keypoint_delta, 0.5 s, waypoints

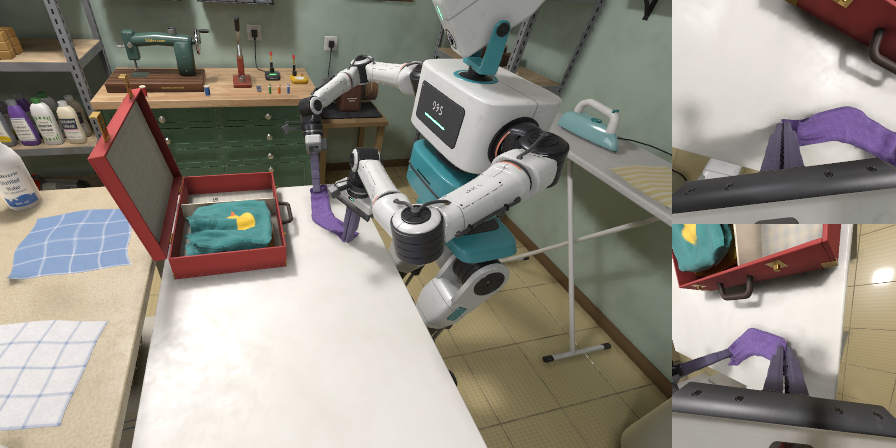R -18 641 968, 13 85 -51, -3 52 85, 4. L 82 665 764, -7 100 7, -70 -9 71, 2. Base. Camera 681, 4 63 78, 100 -7 0

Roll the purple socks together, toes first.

R500499499501502504501498497 L493488507506501494513499488 B500500500
